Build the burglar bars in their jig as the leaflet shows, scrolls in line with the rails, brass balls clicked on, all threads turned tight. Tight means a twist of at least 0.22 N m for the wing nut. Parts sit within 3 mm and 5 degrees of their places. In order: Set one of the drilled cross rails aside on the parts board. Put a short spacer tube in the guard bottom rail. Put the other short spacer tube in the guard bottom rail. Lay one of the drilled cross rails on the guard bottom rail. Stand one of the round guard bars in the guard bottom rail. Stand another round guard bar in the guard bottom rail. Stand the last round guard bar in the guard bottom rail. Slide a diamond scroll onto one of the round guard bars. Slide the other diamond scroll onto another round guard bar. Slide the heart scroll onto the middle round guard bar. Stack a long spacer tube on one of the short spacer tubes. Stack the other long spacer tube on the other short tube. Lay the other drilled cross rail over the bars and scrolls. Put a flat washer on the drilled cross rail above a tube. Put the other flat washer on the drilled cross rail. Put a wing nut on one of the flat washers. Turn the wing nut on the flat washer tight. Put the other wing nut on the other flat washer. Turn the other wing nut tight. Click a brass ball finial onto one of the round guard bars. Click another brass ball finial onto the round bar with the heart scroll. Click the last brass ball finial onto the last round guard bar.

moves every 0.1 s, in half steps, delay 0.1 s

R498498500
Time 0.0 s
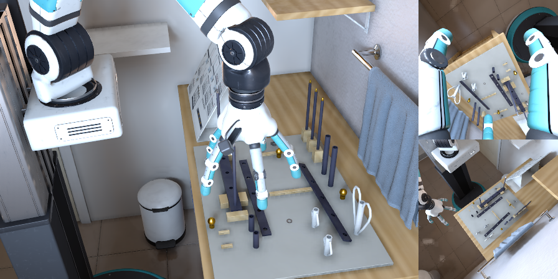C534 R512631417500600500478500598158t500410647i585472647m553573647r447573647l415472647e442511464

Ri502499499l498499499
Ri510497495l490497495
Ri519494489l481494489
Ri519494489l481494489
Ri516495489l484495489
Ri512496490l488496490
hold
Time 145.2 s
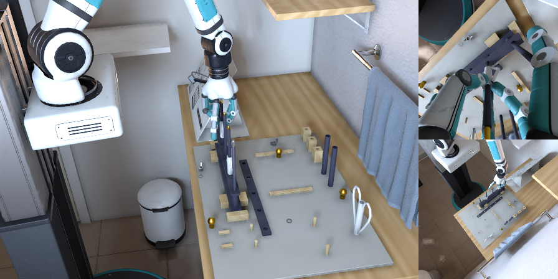C534 R501682544501600499600499505011t500488646i590471645m508511646r492512646l411471645e463528519

hold
R498500498
hold
hold
Rt499512493m491493494r511488490
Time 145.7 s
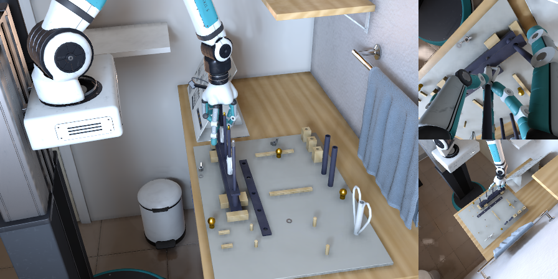C534 R501684544501600499600499505011t500488646i590471645m508511646r492512646l411471645e464529519

hold
hold
hold
hold
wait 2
R500500496t499508496m494496496r506493495
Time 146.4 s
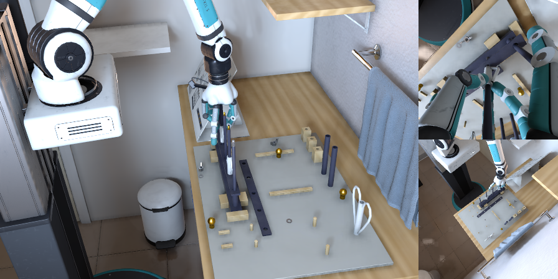C534 R501684544501600499600499505010t500487646i590471645m508511646r492512646l411471645e464529519

Rt500501499m499499499r501499499
R500498498t500499500m500501500r500501500
hold
Rt500499500m500501500r500500499
R498494498r500500499
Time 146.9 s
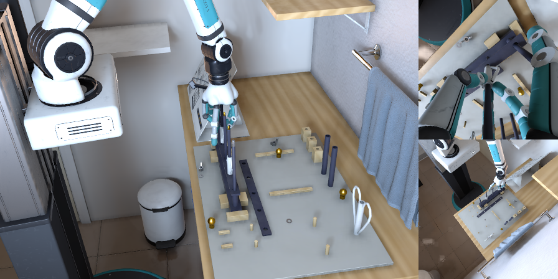C534 R501684544501600499600499505014t500486646i590471645m508512646r491513646l411471645e464529519

R498472498t500495500i507498497m503504500r497504500l493498497
R498444498t500491500i515495491m505507500r494507501l487496492
R498418496t500489500i515495491m507509500r493509501l487496492
R498400496i513496491m506507501r495506501l488496492
R500390494i511496491l488496491
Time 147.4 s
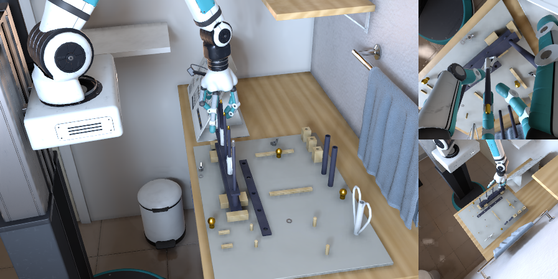C534 R501667544502600499600498505033t500475646i604466636m514520646r485520646l397467637e454519512

R504394488500500502500l491497492
R517416476i505498495l494498495
R535444459500498500500i503499497
R554480441l496499496
R568510428t500499500
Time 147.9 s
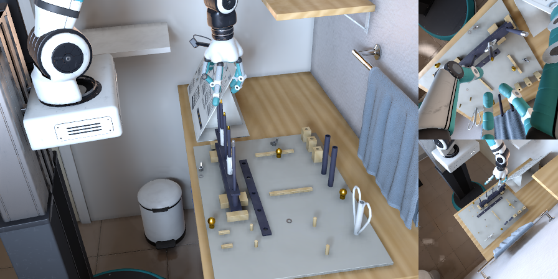C534 R508648535501600500600499506037t500474646i612463629m516521647r485521646l390464632e446512501

R574528424500498502500
R574534424l496499496
R574536424l496499496
R574536426
R572536426498498498500
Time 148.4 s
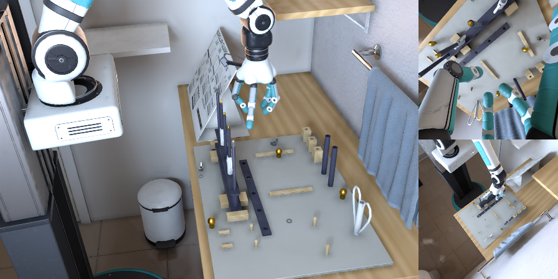C534 R529658515500600500600500507037t500473646i612463629m516521647r484521646l389464631e462520497

R572536426
R574536426500498498500
R576534426
R576534428
R574534428500498498500
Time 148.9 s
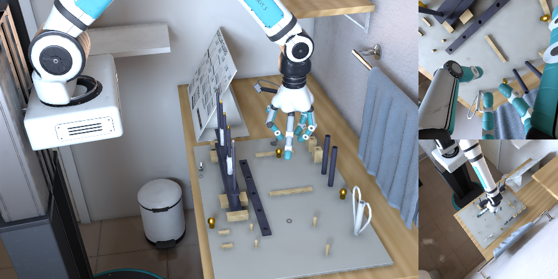C534 R551668495500600500600500509037t500473646i612463629m516521647r484521646l389464631e479533489

R574532428
R576532428
R576532428500498500500
R574532428
R574532428
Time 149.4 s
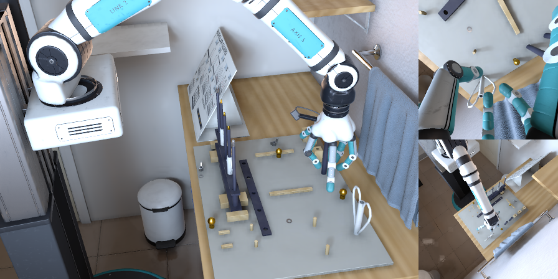C534 R572677475499600501599501511037t500473646i612463629m516521647r484521646l389464631e492552479

R572532430500498498500
R559530444
R541524461
R521512479
hold
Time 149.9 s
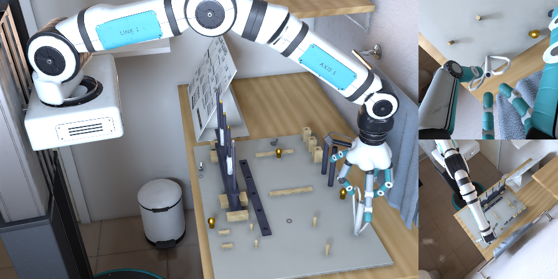C534 R586685462500600501599500512037t500473646i612463629m516521647r484521646l389464631e499571472

hold
hold
hold
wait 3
R498498502
hold
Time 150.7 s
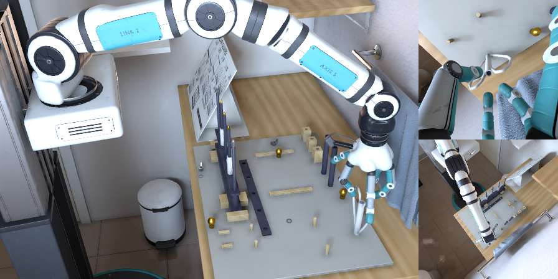C534 R586685462500600501599500512037t500473646i612463629m516521647r484521646l389464631e499571473

hold
hold
R496522500t500502500m498497500r502497500l498499498
R496544500t500506500m496494500r504495500
R498550500t500509501m494492500r506492500
R500538500t500511501m493491500r506491500
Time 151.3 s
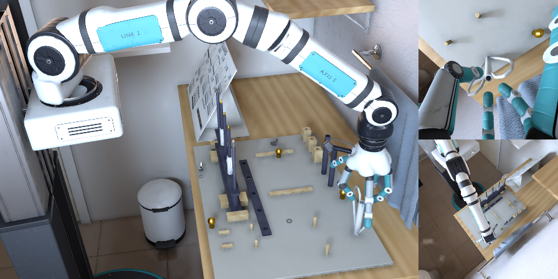C534 R586692462500600501599500512030t500476646i612463629m514518647r487519647l389464631e500576473

R498522500t500505500m496495500r503496500
Rt500505500m497496500r503496500
Rt500504498m498497498r502498498
Rt500510495i497501503m495493495r505493495l501500500
Rt500512493i495502505m493491493r507491494l504501503
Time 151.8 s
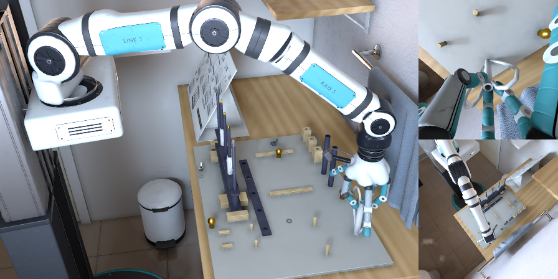C534 R586696462500600501599500512013t500486646i612463629m508511647r492512646l389464631e500579473

Rt500510494i494502505m494492494r506492495l507502506
Rt500511494i494502505m494492495l506502505
Rt500512493i494502505m493491494r506492494l504501503
Ri494502505l503501502
Ri494502504r507491494
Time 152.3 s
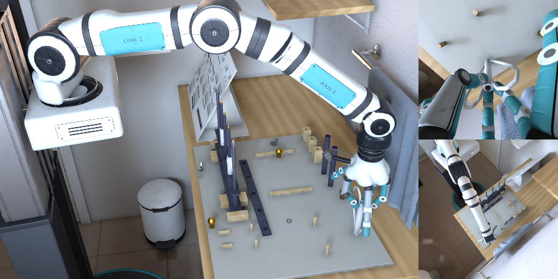C534 R586696462500600501599500512011t500487646i604466637m508511646r492511646l399467639e500579473

R498484500t500512493i494502504l502501501
R498464500i494502504m492490493l503501502
R498440500t500513492i493502504l504501503
R496422500t500514492r508490493l505502503
R484412508t500515491m491489492r509489492l502501501
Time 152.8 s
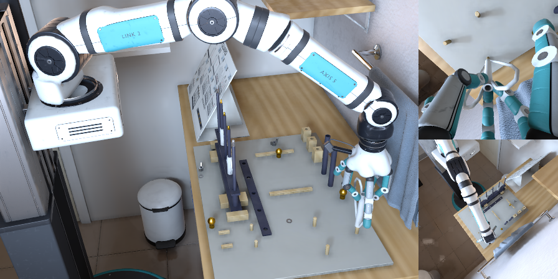C534 R586685462500600500599499512011t500487646i594469643m508510646r492511646l403468642e498570473

R465412521i496501502l499500499
R443422537i496501502l501500500
R427442550t500514491r509490492l502501501
R419458558
R418466560t500513492m491490493l504501502
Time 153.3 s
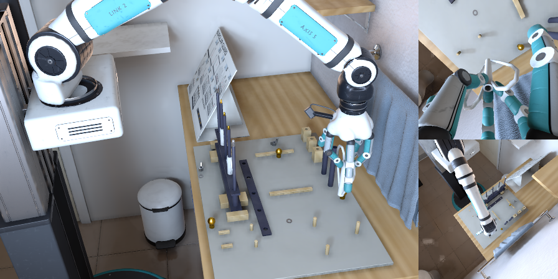C534 R571667473501600500599499512010t500487645i590470645m508510646r492511646l406469643e487544478

R418466560
R418466560
R418464562t500514492i499501500m491489492l502501501
R418464562
R420462560500500502500
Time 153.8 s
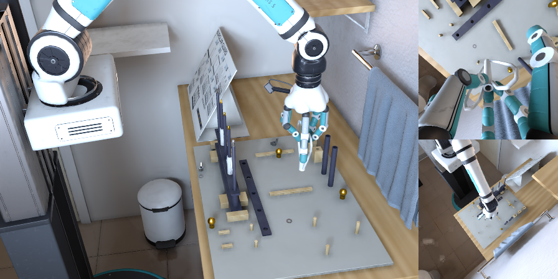C534 R548658491501600500599499512011t500487646i589471645m508511646r492511646l409471645e472526486

R422460560
R422458560t500513492m491490492r508490493l502500500
R424456560t500512493m491491493r507491494
R426452560
R425450558
